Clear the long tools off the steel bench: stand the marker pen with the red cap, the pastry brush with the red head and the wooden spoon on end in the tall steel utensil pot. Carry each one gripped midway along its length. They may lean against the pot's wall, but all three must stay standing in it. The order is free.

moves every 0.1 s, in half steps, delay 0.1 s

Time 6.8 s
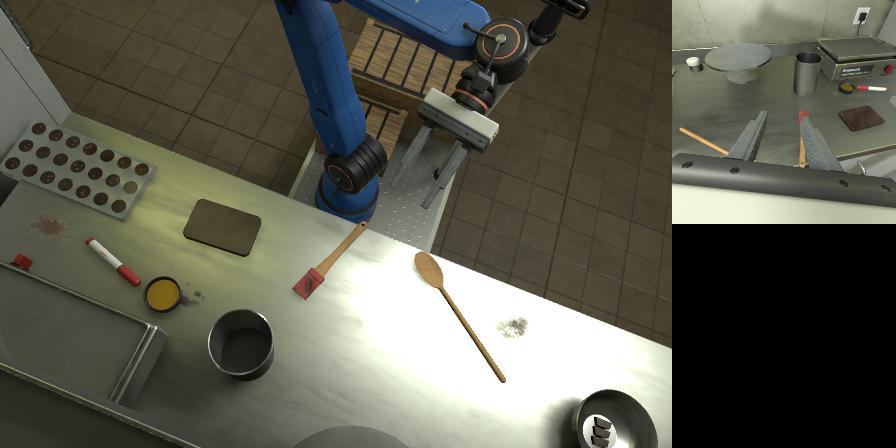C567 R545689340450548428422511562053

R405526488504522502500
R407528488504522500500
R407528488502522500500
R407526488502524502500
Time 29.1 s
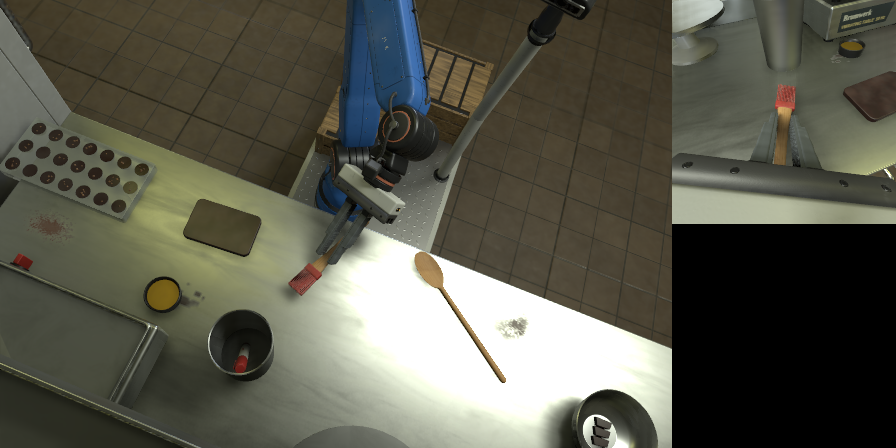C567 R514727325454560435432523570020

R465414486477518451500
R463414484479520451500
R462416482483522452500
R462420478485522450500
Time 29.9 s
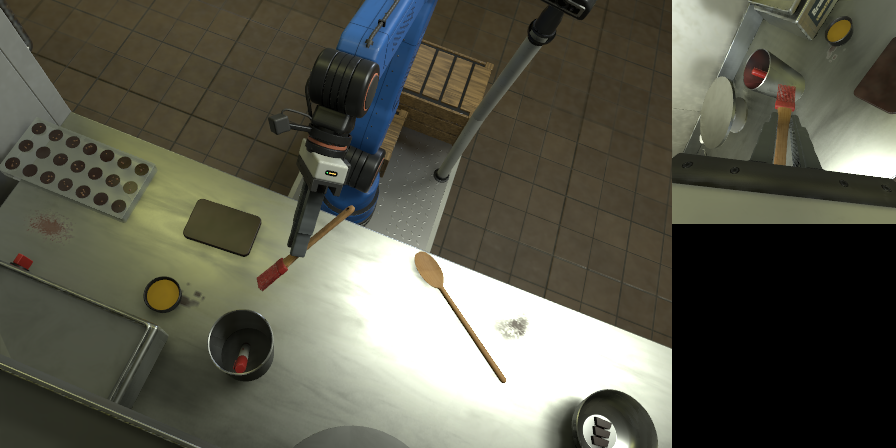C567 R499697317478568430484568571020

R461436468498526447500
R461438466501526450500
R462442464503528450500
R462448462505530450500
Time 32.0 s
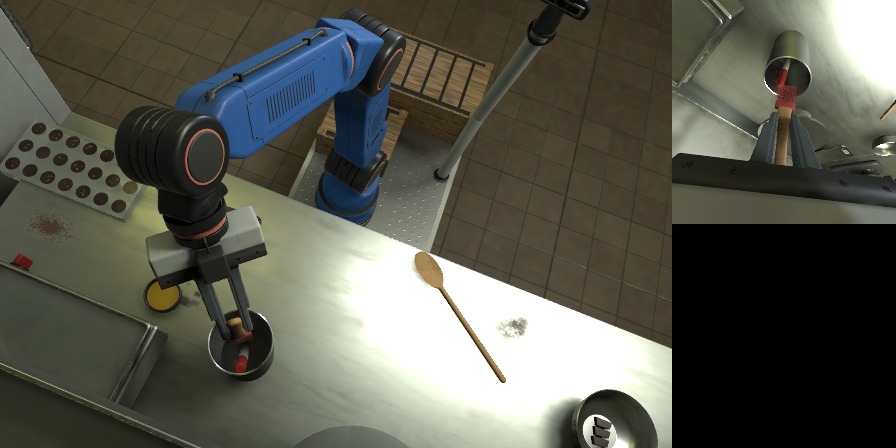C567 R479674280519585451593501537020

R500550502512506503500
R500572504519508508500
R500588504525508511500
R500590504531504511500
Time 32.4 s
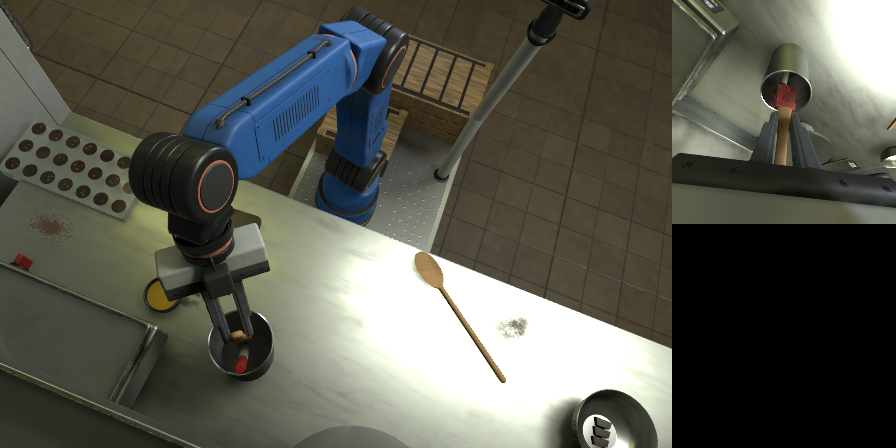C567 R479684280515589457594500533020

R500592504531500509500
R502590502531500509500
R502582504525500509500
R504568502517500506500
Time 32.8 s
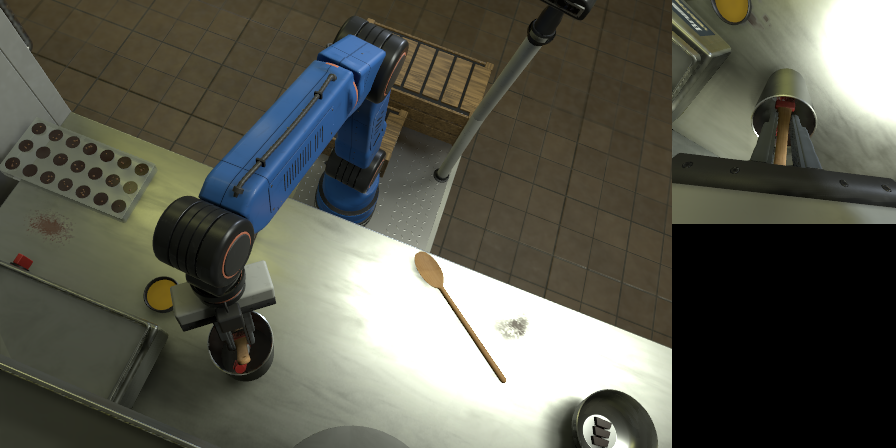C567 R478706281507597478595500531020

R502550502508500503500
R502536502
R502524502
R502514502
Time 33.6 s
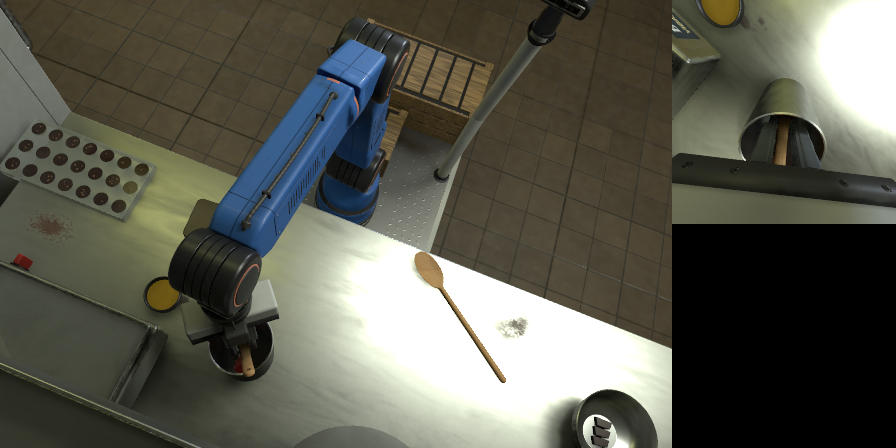C567 R478718281506598483595500531020

R502496500500500500500
hold
hold
R502496502
hold
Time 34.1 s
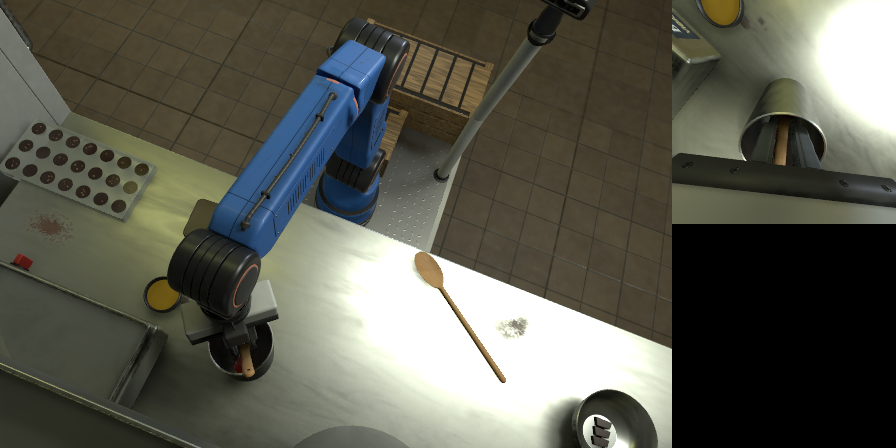C567 R478717281506598483595500531020

hold
hold
hold
R502496500500500500511
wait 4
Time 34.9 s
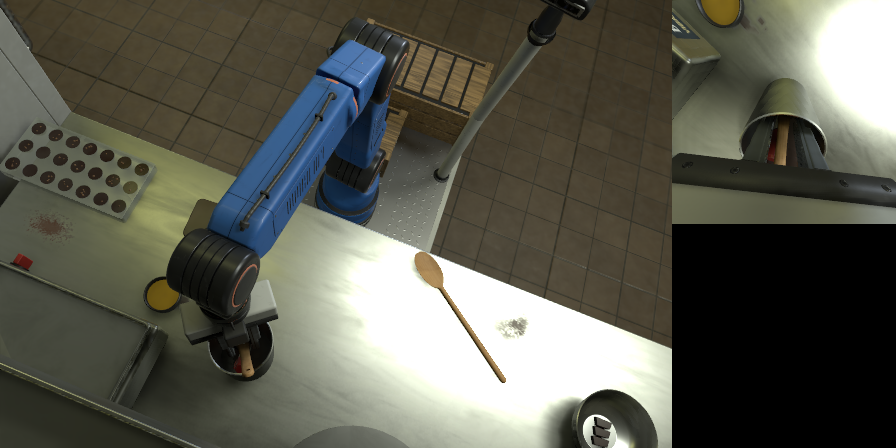C567 R478717281506598483595500531031

hold
R504484502502500502500
R504468504
R504446502496500500500
R504428500490500497500
R510414501483500494500
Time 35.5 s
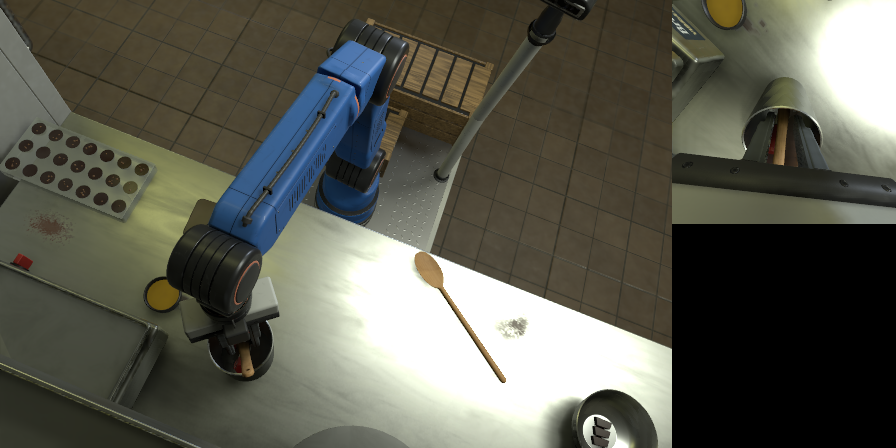C567 R478712281506598483595500531031

R522412502479506492500
R546430507480526484500
R570454507483546474500
R585472511485556468500
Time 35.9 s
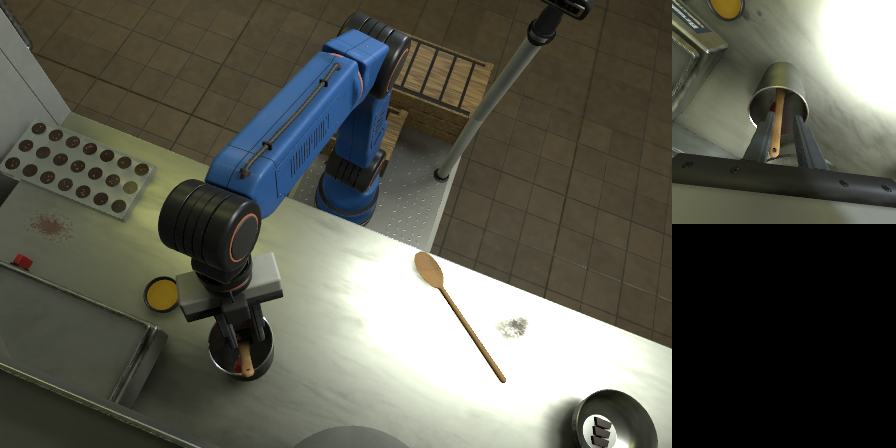C567 R482697281510595470597498525031

R591480514487558466508
R593486516490556463500
R593490516492556461500
R592496520494554459500
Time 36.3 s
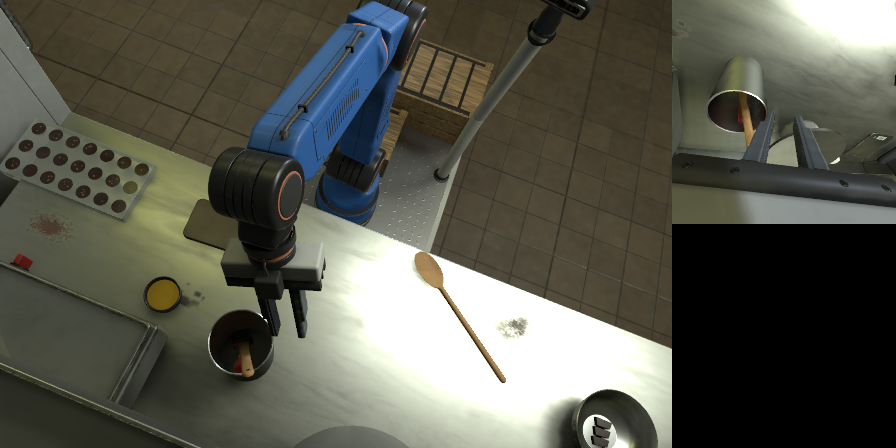C567 R500693283516589457596476486031

R596500520495554457500
R596506520497554455500
R596510522501552454500
R594516522503552452500
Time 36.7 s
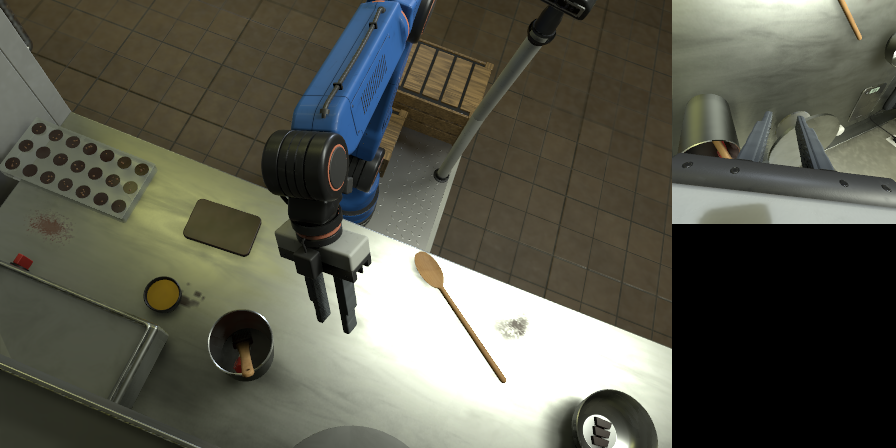C567 R519693287522581446573450454039

R594522524505552450500
R596528524510550449500
R594532524511550449500
R592538524513548449500
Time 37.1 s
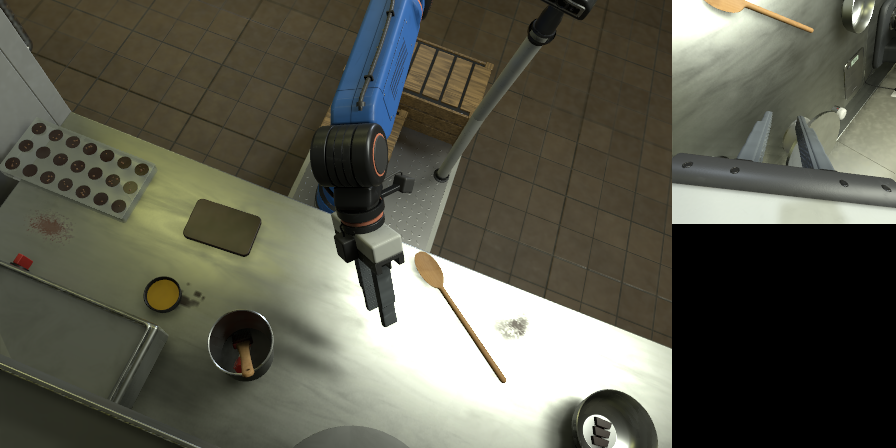C567 R537698292528575440531434432039

R592540526515548449500
R590548524519548450500
R588552523521548450500
R584558523523548450500
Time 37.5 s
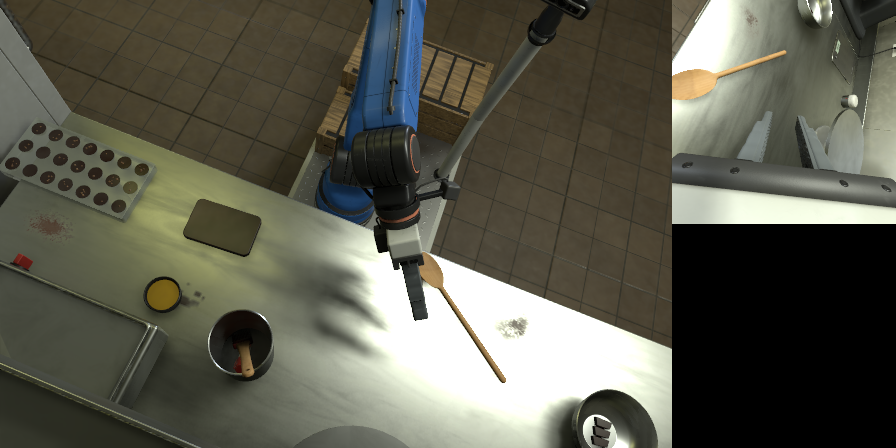C567 R556707296532571438483440422039

R582560521525548450500
R579566516527548453500
R575568512527546455500
R564564507525542458500
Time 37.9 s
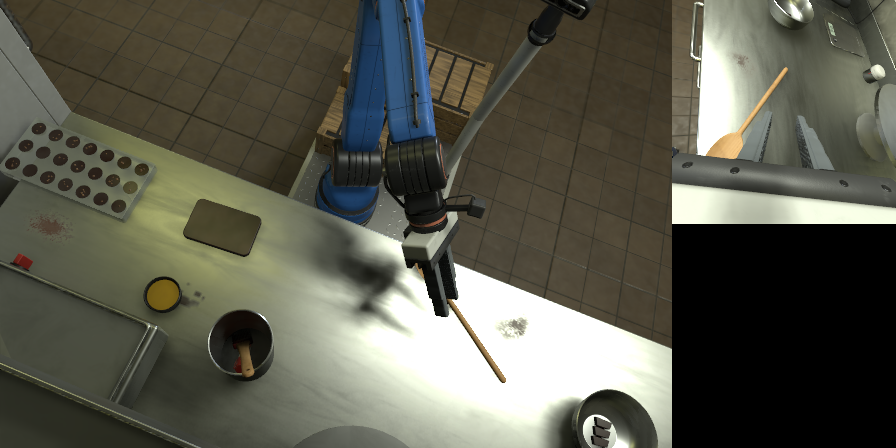C567 R572720300535571438440467428039

R550554501522536464500
R533538495519528474500
R521524492512518481500
R511510495507510491500
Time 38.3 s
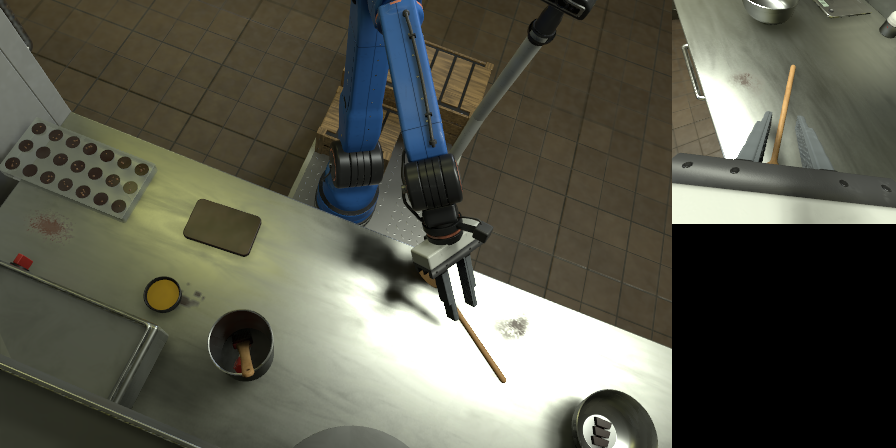C567 R582731300536572440417495444039

R504502498
R502498500500500500500
R502498500
hold
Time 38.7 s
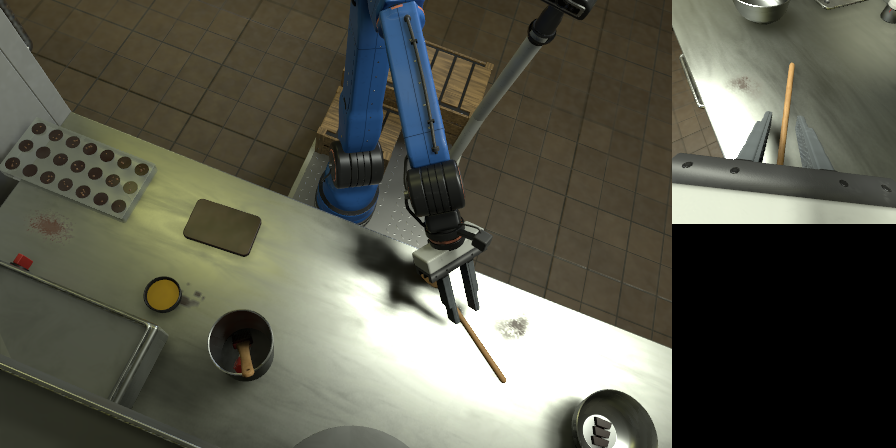C567 R583733300536572441415500448039

R502498500
R502502498498500500500
R502504496
R503504494498502498500
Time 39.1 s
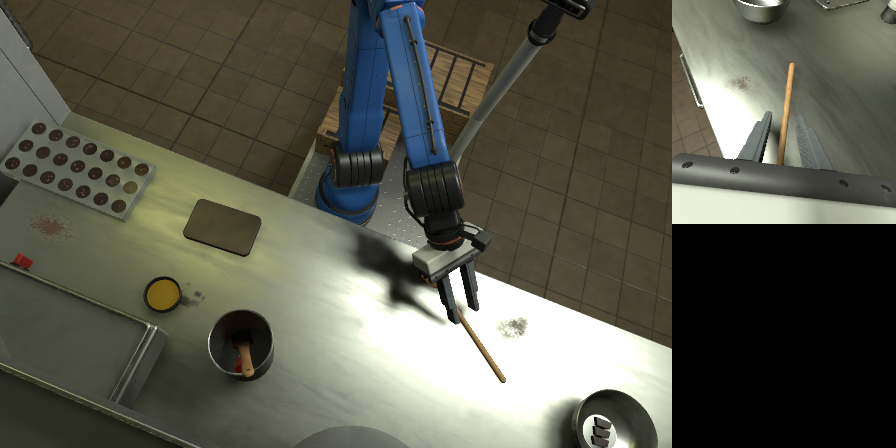C567 R583733299537572441415500447039

R503504494
R503506494
R504506496
R504506496
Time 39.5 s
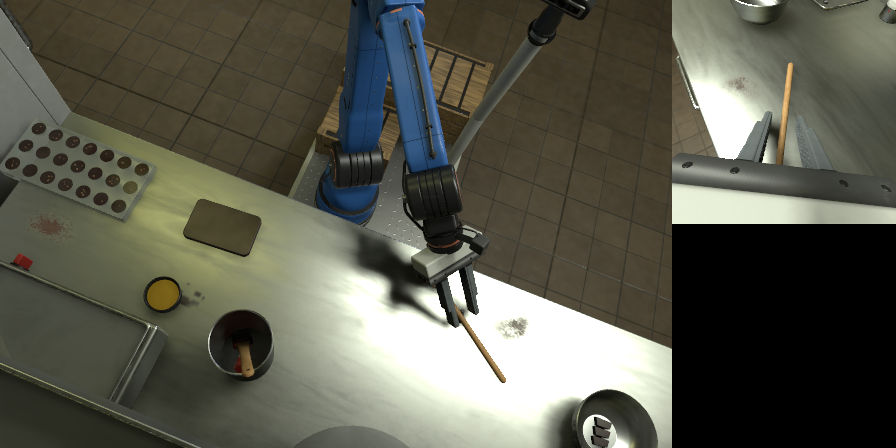C567 R584735298537571440414500448039

R504504498
R502504498
R502504500
R502506500
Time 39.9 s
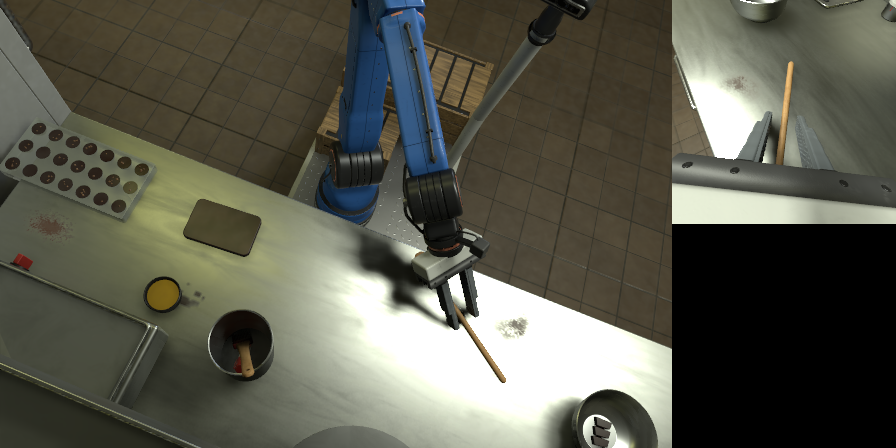C567 R584736297537571440415500448039

R502496500
hold
hold
R502498502
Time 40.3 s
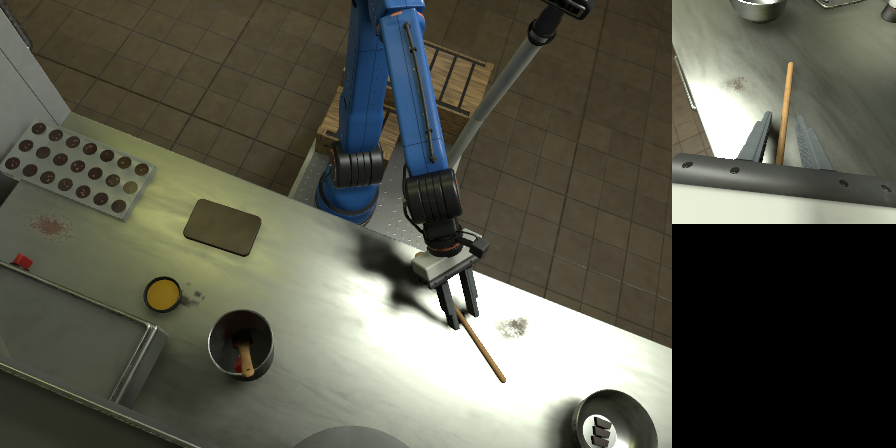C567 R584736297537571440415500448039

hold
hold
R500496502
R500496502498500500461
hold
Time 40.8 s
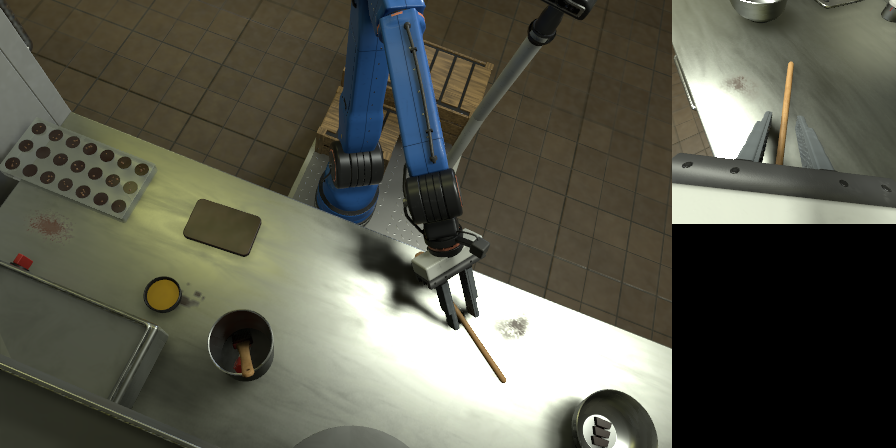C567 R584736297537571440415500448039

hold
hold
hold
hold
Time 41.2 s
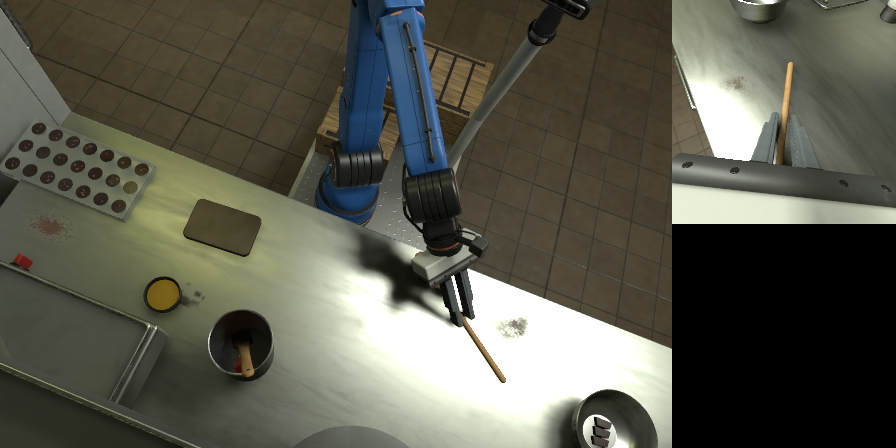C567 R584736297537570439414500448011

hold
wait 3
R496486500497500508500
R486472497492498515500
R470456495488496523500
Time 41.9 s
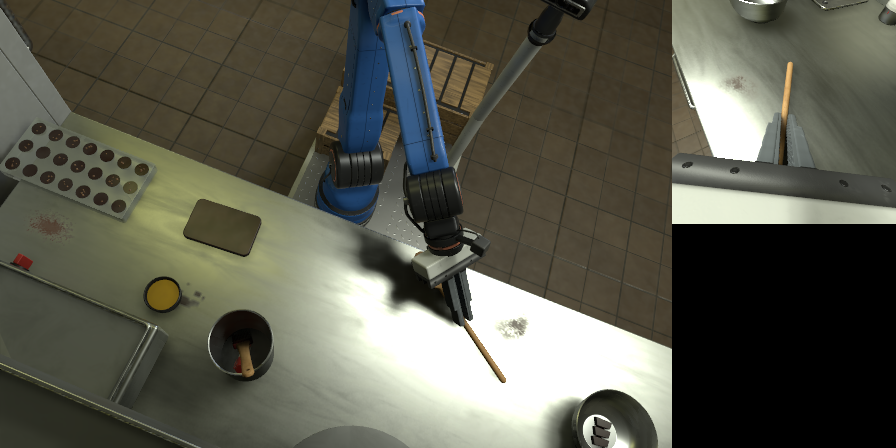C567 R583735297535571438415497448010

R455444491485494531500
R441430490484494538500
R431422487485494543500
R425418486489494543500
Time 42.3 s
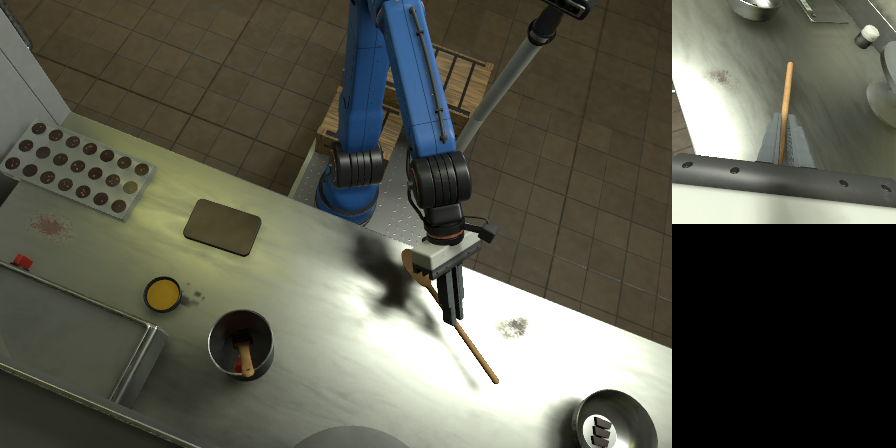C567 R573724295522570433421473445010

R421420486491494545500
R421420488493494546500
R419422487497494546500
R417424487501494546500
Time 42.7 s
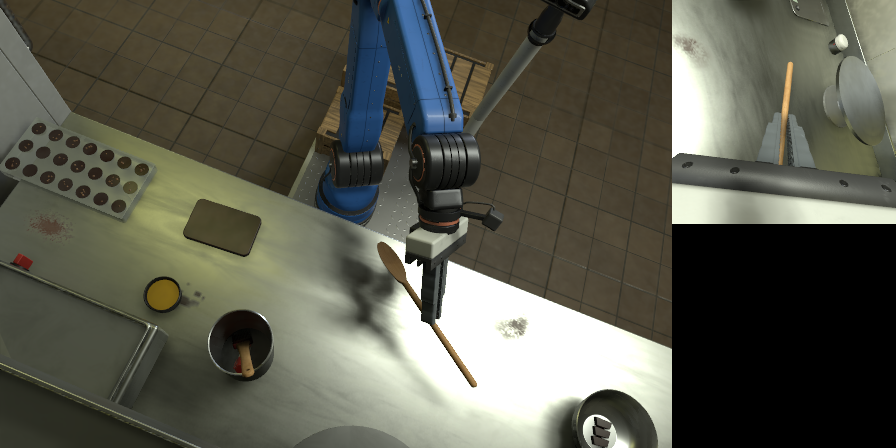C567 R558708292505570429436448444010

R417424487503494547500
R417424487505494545500
R417426487509494545500
R415432487513492546500
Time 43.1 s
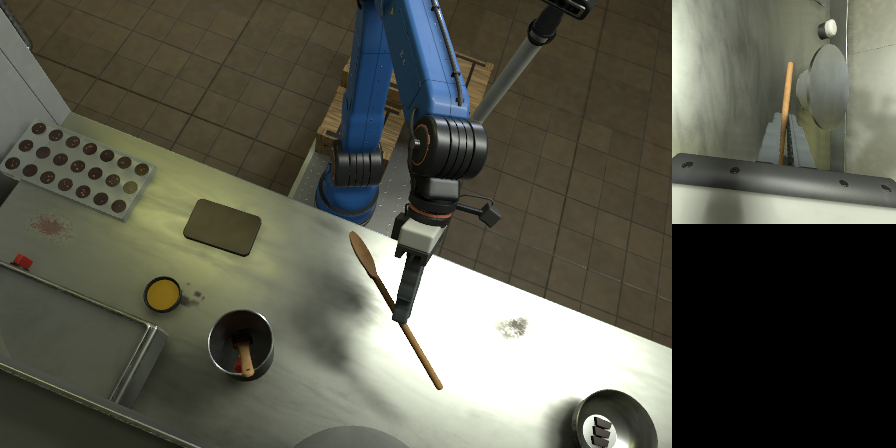C567 R541694289487571431458433439010

R415432489515492544500
R415434489520492542500
R415434489524492543500
R417438489526492541500
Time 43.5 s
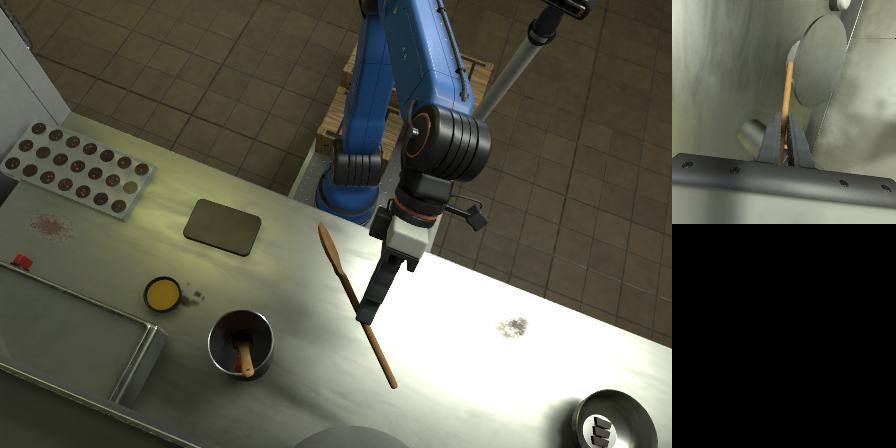C567 R523681286470573438482432429010

R417440489528492539500
R416446491532492536500
R416448491537490534500
R418452491539488532500
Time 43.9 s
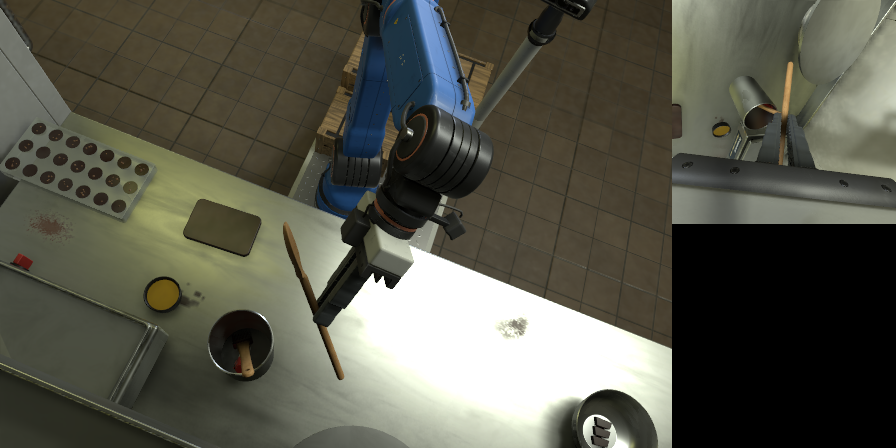C567 R506670284456575451503447415010

R420456492541488529500
R422464492544488525500
R426472492544488521500
R438482495542488517500
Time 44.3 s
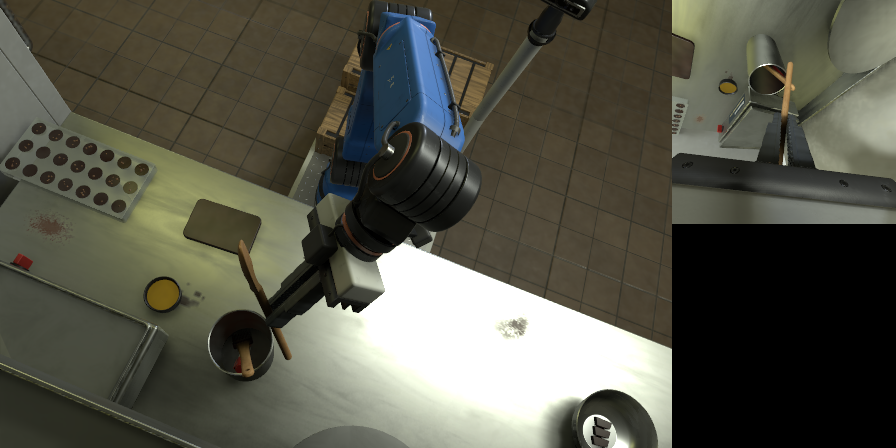C567 R490662282446578468519475405010

R454492497537488512500
R470500499527492507500
R484506500518496504500
R494504501508498503500
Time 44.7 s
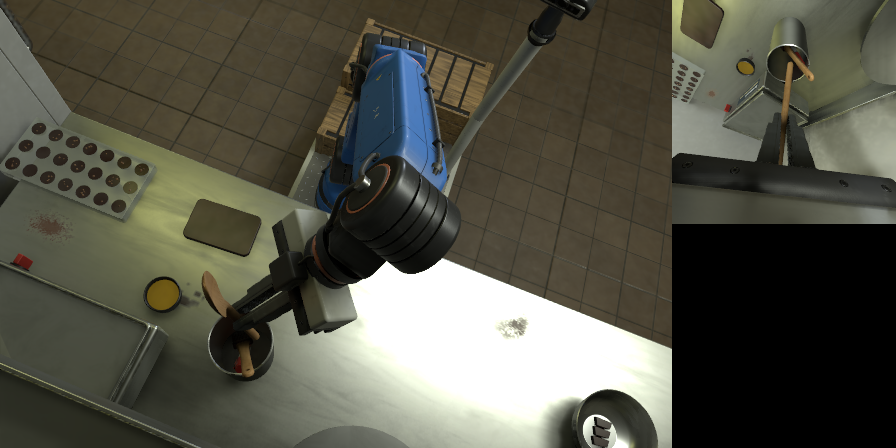C567 R481661281443580482527498404010

R500498502
hold
hold
hold
R502514500500502500500
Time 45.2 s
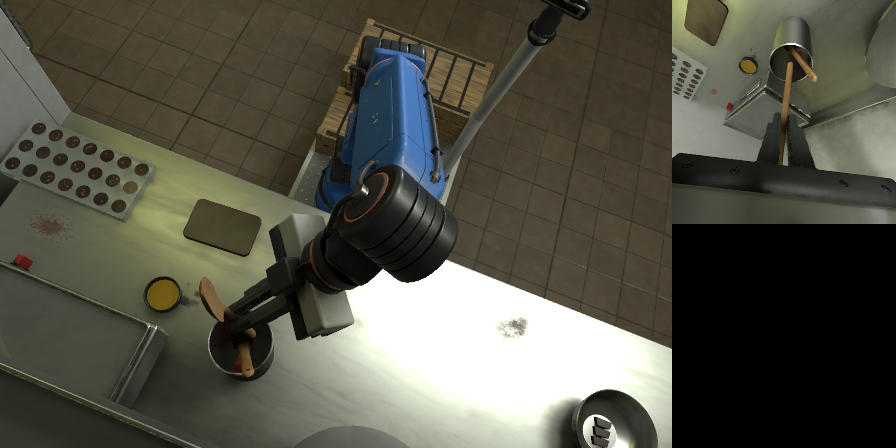C567 R480662281442580483528500404010

R502536500500504498500
R504562500500506496500
R504578502501508494500
R504588502501506494500
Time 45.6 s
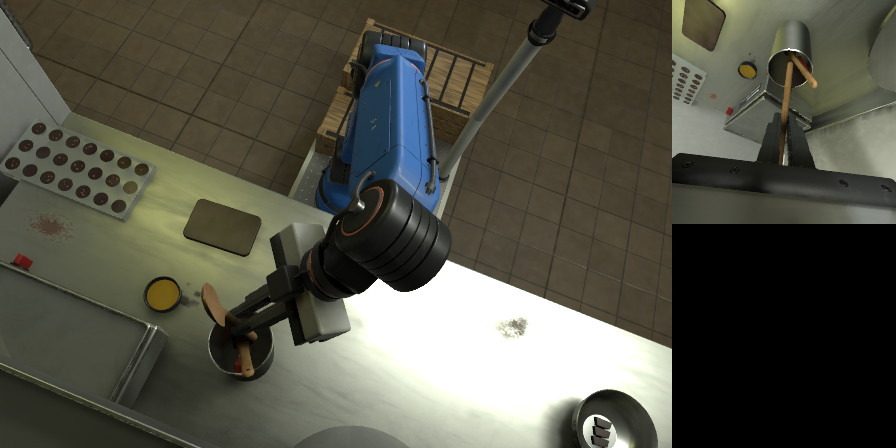C567 R480669281442580485525500403010

R502588502501502492500
R504588502501500492500
R502586500
R504572502500500496500
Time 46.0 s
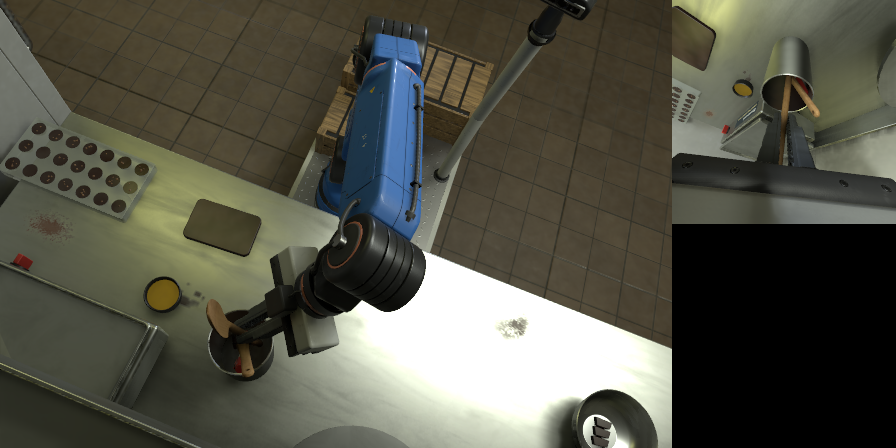C567 R480688281446583487523500403010

R502558500
R502540502
R502528502
R504516502
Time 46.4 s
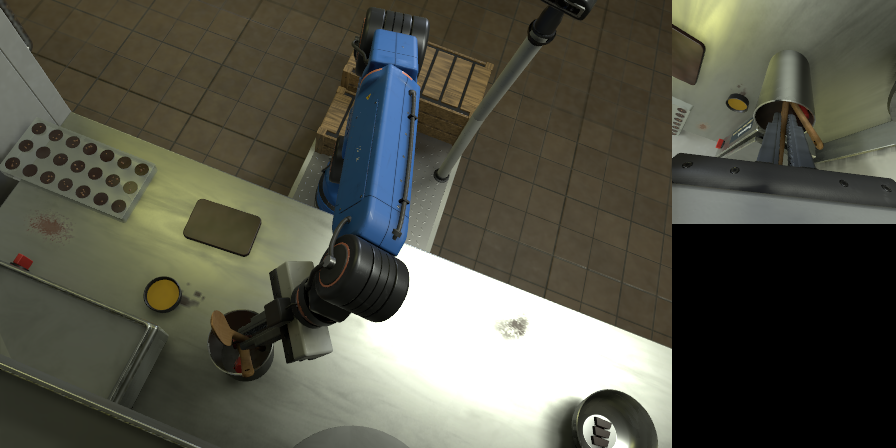C567 R480701281447584488523500403010

R502510500
R502502500
hold
hold
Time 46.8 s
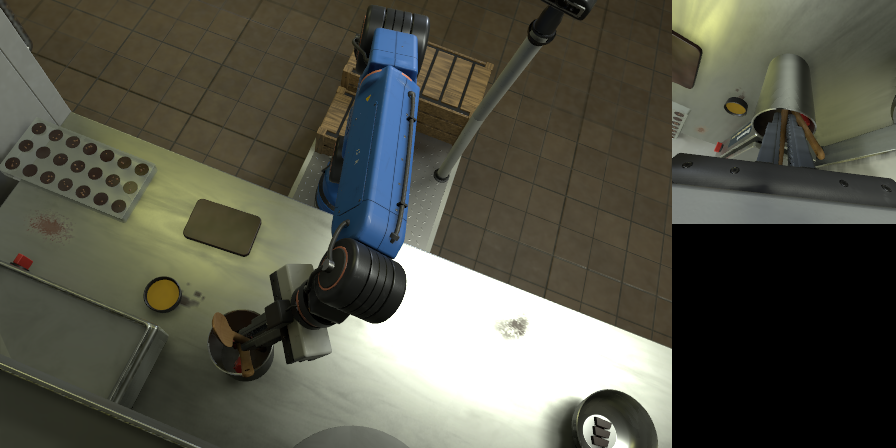C567 R481704281447584487523500403010

R502496502
hold
hold
hold
R502496500500500500511
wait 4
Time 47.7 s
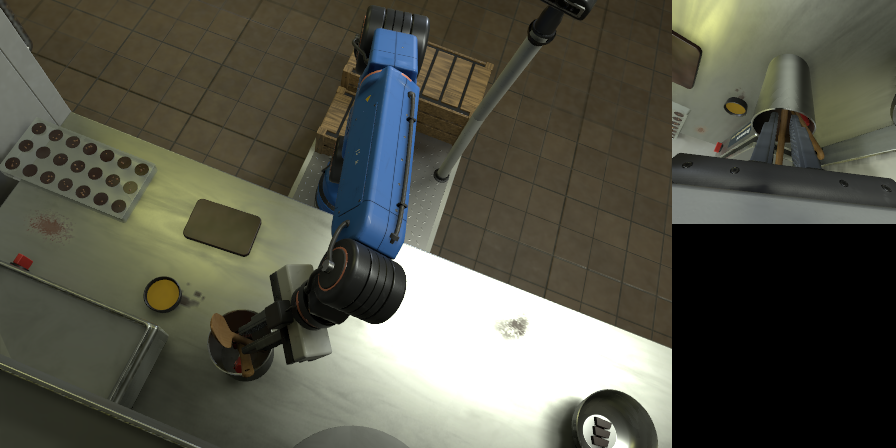C567 R481704281447584487523500403021

hold
hold
hold
hold
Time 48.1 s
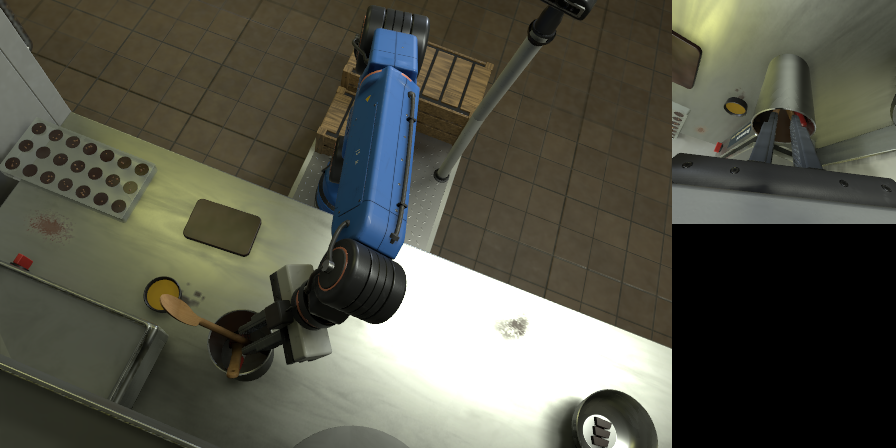C567 R481704281447584487523500403021

R502478502
R504458502
R523442509500500504500
R545438513499500510540
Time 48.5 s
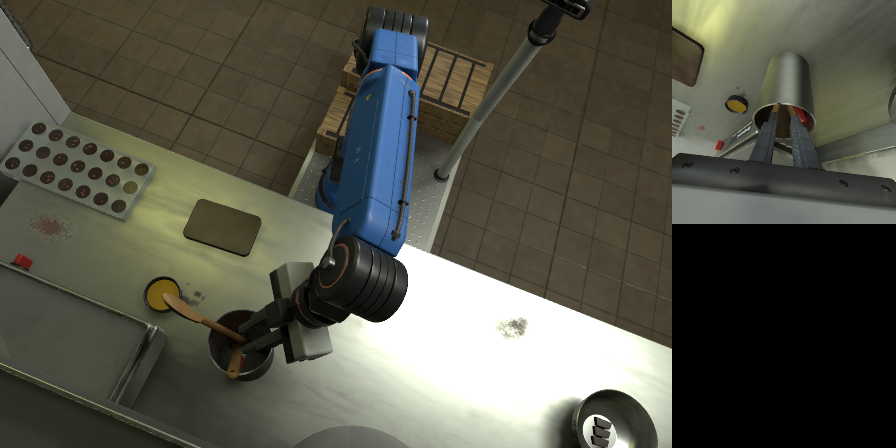C567 R481701281447584487523500403021

R567444517497500514540
R576456518497500514540
R582466521497500512540
R582472521499500510540
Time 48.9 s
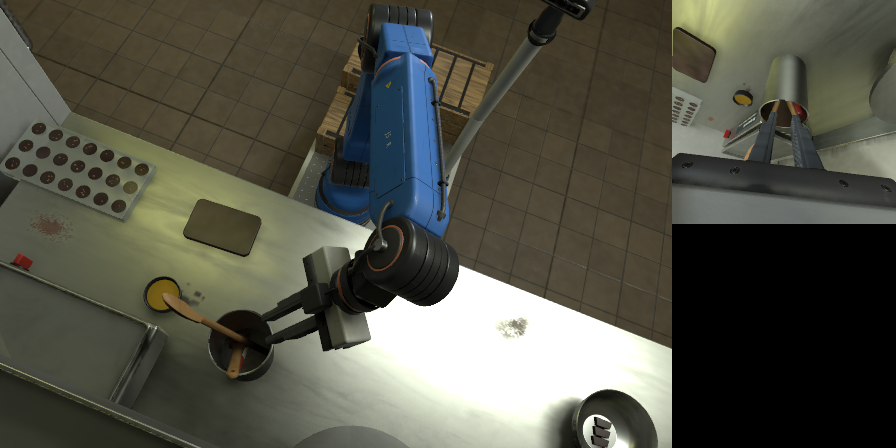C567 R492690284441579486523500403038

R576478520499500506540
R567486515500500504540
R551490513500500502540
R537492510500500502526
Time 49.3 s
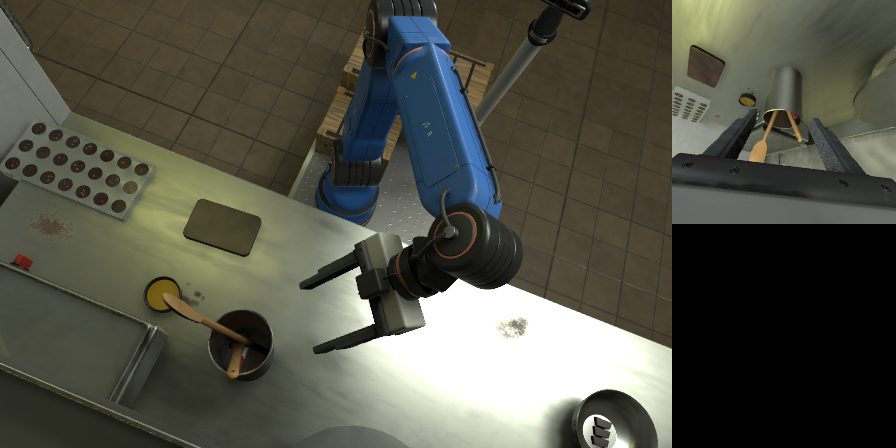C567 R508686287436576485523500403102

R519494508
hold
R502496502
hold
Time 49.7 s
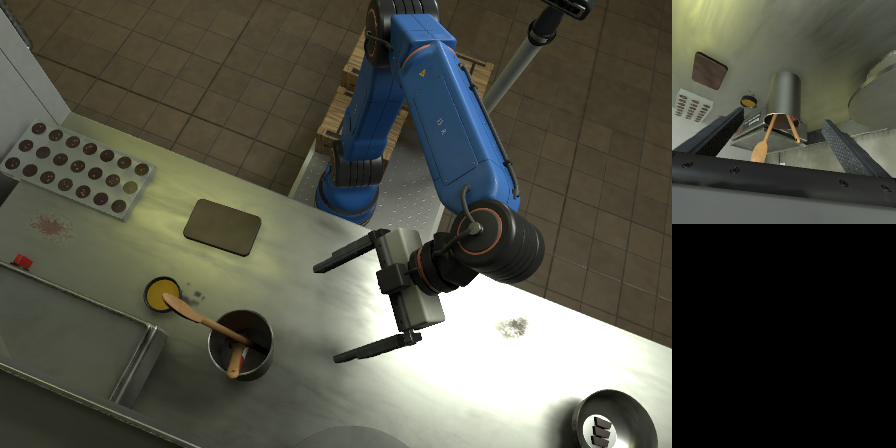C567 R512686289436575485523500403128

hold
hold
hold
hold
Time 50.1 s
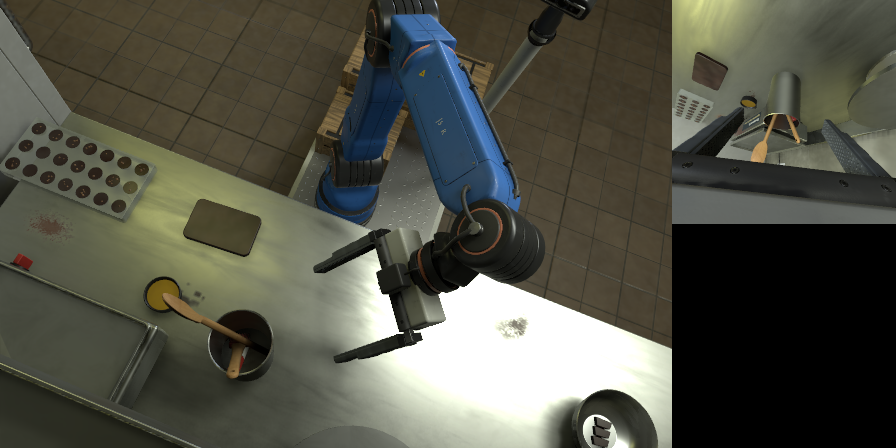C567 R513685289436575485523500403128

hold
hold
R500496502
hold
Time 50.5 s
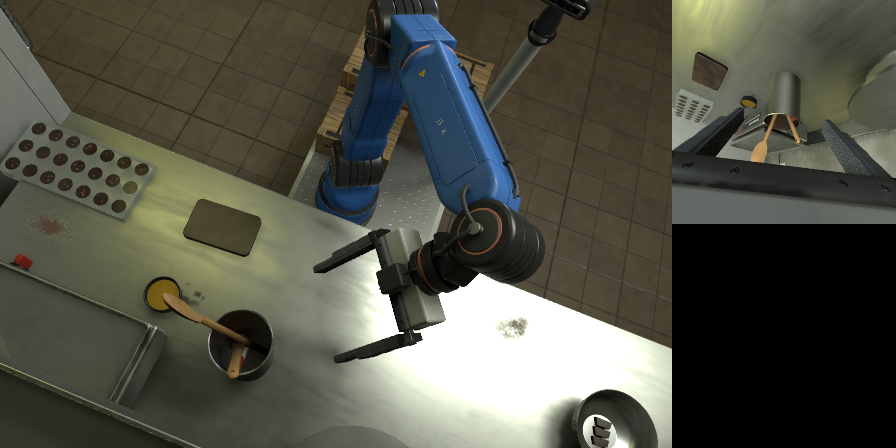C567 R512685289436575485523500403128

hold
hold
hold
hold
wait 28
done
